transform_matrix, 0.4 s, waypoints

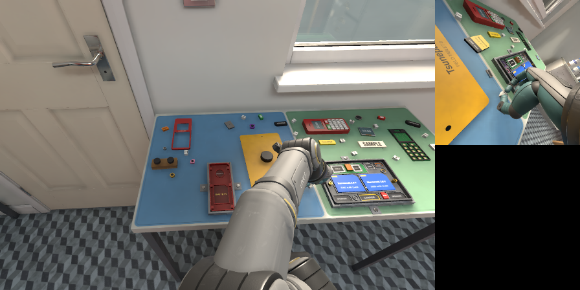R 315 -121 814, 0 0 -100, 27 -96 0, 3, tips 15 27 91, 16 47 92, 5 37 54. Base. Head -3 48. Camera 18 155 1326, 67 -4 -74, -5 -100 0
matrix: 0.964 0.267 0.000 0.315 0.267 -0.964 -0.002 -0.121 0.000 0.002 -1.000 0.814; gripper: 0.003; thumb: 0.015 0.027 0.091; index: 0.016 0.047 0.092; middle: 0.005 0.037 0.054
base: 0.000 0.000 0.000
head: -0.053 0.839

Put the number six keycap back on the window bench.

matrix: 0.960 0.279 0.006 0.315 0.279 -0.960 -0.007 -0.121 0.004 0.008 -1.000 0.810; gripper: 0.000; thumb: 0.015 0.031 0.089; index: 0.016 0.043 0.089
head: -0.056 0.839
